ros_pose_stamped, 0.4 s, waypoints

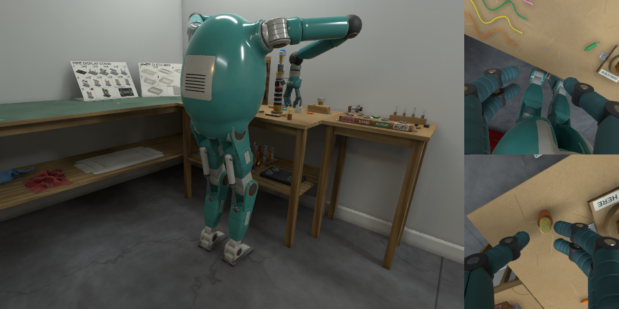R 308 -194 867, -1 -1 -100, 42 91 -1, 28, tips 0 -23 145, 12 22 147, -12 22 147. L 315 179 1022, 2 1 -100, 38 -93 0, 50, tips 0 34 145, 12 -33 146, -12 -33 147. Base. Camera -1064 -870 1074, 75 58 -32, 63 -78 3
right_pose: {position: {x: 0.3085, y: -0.1943, z: 0.8665}, orientation: {x: -0.216, y: -0.976, z: 0.004, w: 0.004}}
right_gripper: {position: 0.0277}
right_thumb: {thumb_x: 0.0000, thumb_y: -0.0228, thumb_z: 0.1455}
right_index: {index_x: 0.0115, index_y: 0.0221, index_z: 0.1469}
right_middle: {middle_x: -0.0115, middle_y: 0.0219, middle_z: 0.1469}
left_pose: {position: {x: 0.3153, y: 0.1790, z: 1.0219}, orientation: {x: -0.982, y: -0.191, z: -0.008, w: 0.003}}
left_gripper: {position: 0.0505}
left_thumb: {thumb_x: 0.0000, thumb_y: 0.0343, thumb_z: 0.1454}
left_index: {index_x: 0.0115, index_y: -0.0335, index_z: 0.1464}
left_middle: {middle_x: -0.0115, middle_y: -0.0330, middle_z: 0.1470}
base: {forward: 0.0000, left: 0.0000, turn_left: 0.000}

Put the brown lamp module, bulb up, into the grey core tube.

right_pose: {position: {x: 0.3070, y: -0.1919, z: 0.8381}, orientation: {x: -0.216, y: -0.976, z: 0.005, w: 0.004}}
right_thumb: {thumb_x: 0.0000, thumb_y: -0.0231, thumb_z: 0.1455}
right_index: {index_x: 0.0115, index_y: 0.0220, index_z: 0.1470}
right_middle: {middle_x: -0.0115, middle_y: 0.0217, middle_z: 0.1470}
left_pose: {position: {x: 0.3156, y: 0.1788, z: 1.0218}, orientation: {x: -0.981, y: -0.192, z: -0.008, w: 0.003}}
left_gripper: {position: 0.0506}
left_thumb: {thumb_x: 0.0000, thumb_y: 0.0337, thumb_z: 0.1455}
left_index: {index_x: 0.0115, index_y: -0.0338, index_z: 0.1465}
left_middle: {middle_x: -0.0115, middle_y: -0.0326, middle_z: 0.1471}
base: {forward: -0.0001, left: 0.0000, turn_left: 0.000}
